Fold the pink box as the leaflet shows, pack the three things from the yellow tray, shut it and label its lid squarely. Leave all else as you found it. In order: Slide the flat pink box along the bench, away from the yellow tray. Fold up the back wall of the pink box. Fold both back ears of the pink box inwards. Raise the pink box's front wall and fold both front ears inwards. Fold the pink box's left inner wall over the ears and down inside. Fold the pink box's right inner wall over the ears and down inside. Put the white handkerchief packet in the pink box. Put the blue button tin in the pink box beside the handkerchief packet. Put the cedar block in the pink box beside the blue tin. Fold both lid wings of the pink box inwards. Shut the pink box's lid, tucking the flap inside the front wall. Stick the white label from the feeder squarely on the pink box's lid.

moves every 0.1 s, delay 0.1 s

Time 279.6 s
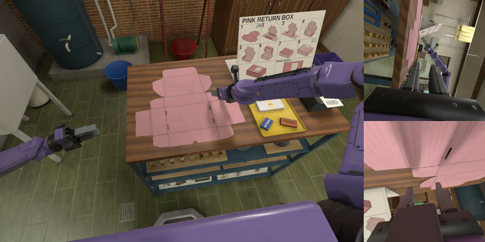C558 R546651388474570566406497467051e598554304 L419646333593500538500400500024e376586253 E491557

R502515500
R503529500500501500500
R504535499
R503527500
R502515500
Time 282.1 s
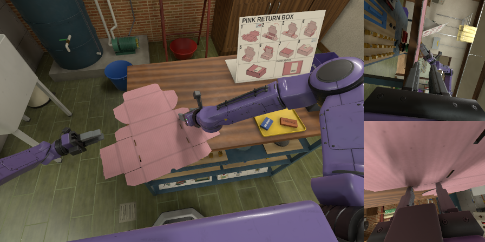C558 R505661361462570560414497449051e584564312 L420658333593500537500400500024e382595259 E491557

R494503495499498500500
hold
hold
hold
hold
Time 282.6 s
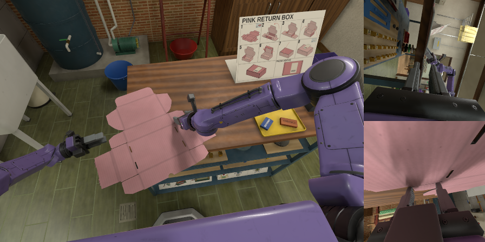C558 R501661358460570559416497447051e582564313 L420663333593500538500400500024e385599260 E491557

hold
L501500501
hold
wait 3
R493491490503502501500 L511500491500496500500
R485483479507504502500 L522500484500492500500
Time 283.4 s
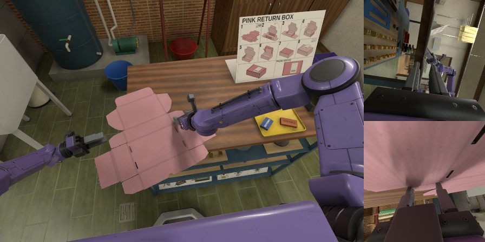C558 R501661358460570559416497447051e582564313 L420663333593500538500400500024e385599261 E491557

R472481465511505504500 L535500489500492500500
R466488457513506505500 L539499502
R465504456513506505500 L535500511
R469517463512506505500 L526501513
R480517476508504504500 L514501508
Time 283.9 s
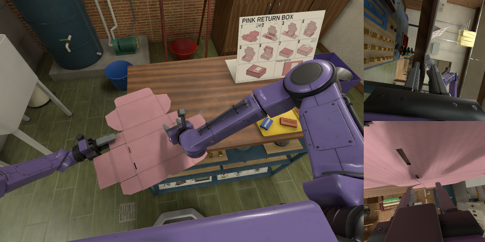C558 R490657343462558572412500453051e574567315 L434663332589500545500400500024e381595258 E491557

R489510487
L502499500
hold
hold
R501503501
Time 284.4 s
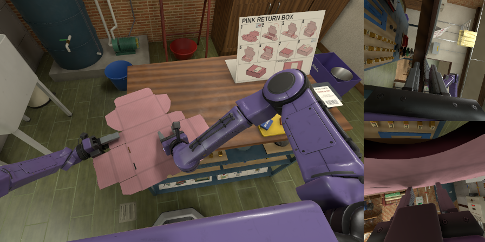C558 R485660339462552576411500455051e565574316 L436663334589500545500400500024e382596259 E491557

hold
L500498499505503503488
L501494498514509508500
L502491496522514514500
L502490495526517517500
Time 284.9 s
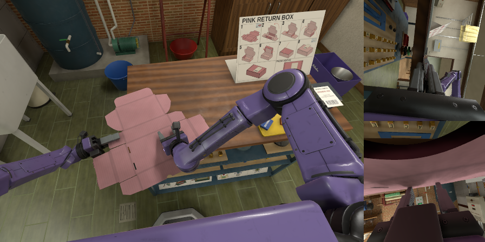C558 R485660339462552576411500455051e565574315 L436662333591500542503400495012e382595260 E491557

L503490494527517519500
L504491493526517520500e495483502
L505491492526517522500
L504492491525516523500
L504493491525515525500
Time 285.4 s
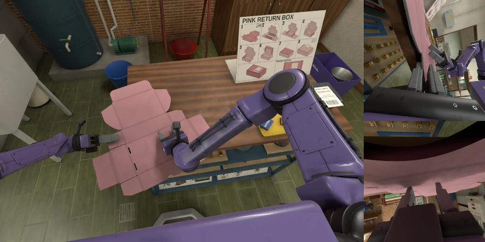C558 R485660338461552576411499455051e566574315 L437659330596517520525416452016e381589261 E491557

L504495491524514526500
L504496491523513527500
L504498490523512528500
L503498492519509523500
L502499495512506515500
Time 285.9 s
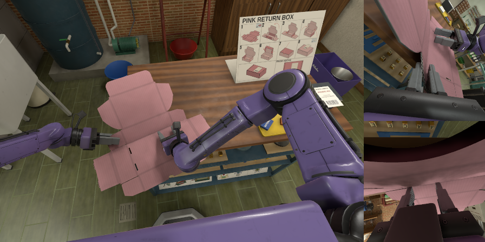C558 R485660338461552576411499455051e566574315 L438657326587547514540450423016e376577257 E491557

hold
hold
hold
L501500501501500500490
hold
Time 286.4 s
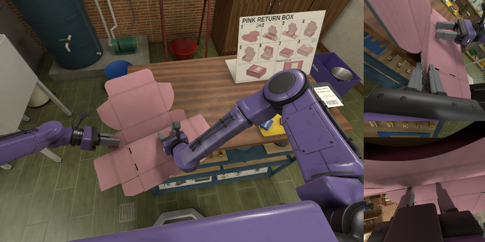C558 R485660338461552576411499455051e566574315 L439657325583553515541459419016e375573255 E491557

L501500500501500500494
hold
hold
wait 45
R501503500 L500499500502500502500
R501503498 L500499494510500506500
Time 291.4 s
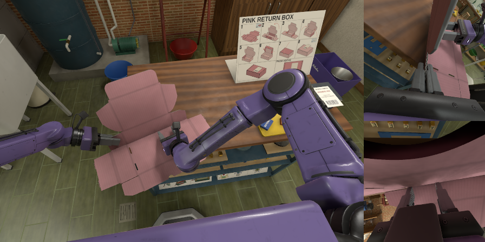C558 R485660338462552576411500455051e565574315 L439657325583553515541459419008e374574255 E491557

R500503494499499499500 L501499489520500511500
R503503489e496498500 L502499487527500514500e486498461
R506503485 L503498488531500516500
R509503482 L503499491531500516500
R511503481 L503500492532500516500
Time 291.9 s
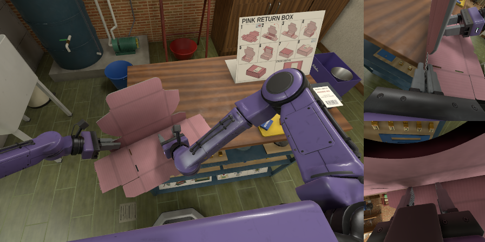C558 R486660335461552576411500455051e564574315 L439657321574559533545492411008e371573245 E491557

R512503480 L503501493532500516500
R512503480 L503502493531500515500
R509503484 L502503495524500513500
R507503489 L501503496517500510500
R505503493 L500503498512500507500
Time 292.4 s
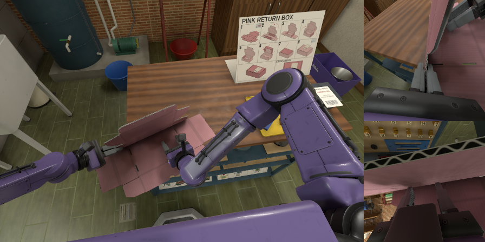C558 R490660327461552576411500454051e564574316 L441656319562554557542538418008e368577233 E491557

R505503495 L500503499510500505500
R504503495 L500503499509500505500
R504503494 L500503499509500505500
R503503495
L499502501501500501500
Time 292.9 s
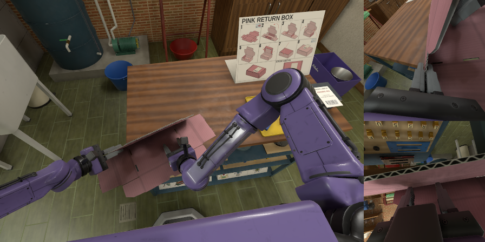C558 R491660324461552576411500455051e564574315 L441657318559550563539551423008e369582226 E491557

L498501503496499498500
L497500504493499496500
L497500504491499495500
L497500504491500495500
L497500504490500495500
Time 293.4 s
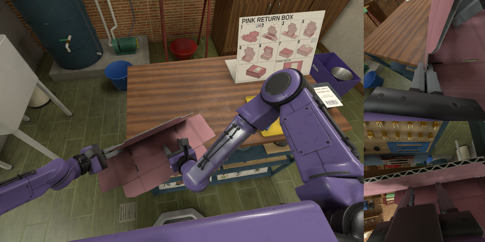C558 R492660323461552576411500454051e564574315 L441657318560551562540547422008e369581228 E491557

L497500505485500492500
L496499506479500490500
L495499507474500487500e502483527
L495500508472500487500e504488528
L495500508471500486500
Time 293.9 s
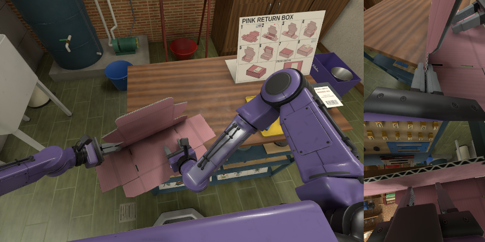C558 R492660323461552576411500454051e564574315 L441656319567556549544523413008e369574237 E491557

L495500507471500486500
L496500506478500489500
hold
hold
hold
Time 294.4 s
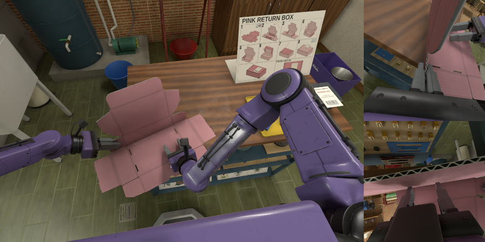C558 R492660323461552576411500454051e564574315 L439656322577557527544482412007e371572246 E491557

hold
R504489497499500499476
R506476493498502498500
R509469493494509491500
R511474493487517482500
